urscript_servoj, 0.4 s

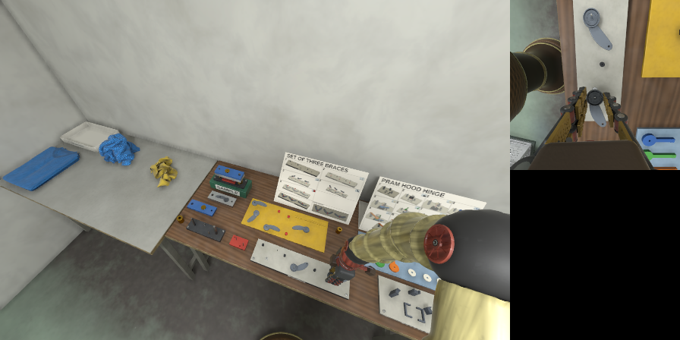R joints -18 11 40 112 2 17 -93, 418 129 83, 0 1 -100, 94 33 0, 32. Torso joints 285. Base. Camera 39 242 976, 54 41 -73, 61 -79 0
servoj([-0.3135, 0.1877, 0.6995, 1.9499, 0.0289, 0.3013, -1.6188])
rq_move(194)
set_torso([0.285])
set_base([0.000, 0.000, 0.0000])

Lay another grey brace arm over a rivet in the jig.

servoj([-0.3128, 0.2136, 0.7197, 1.9360, 0.0408, 0.2640, -1.6312])
rq_move(255)
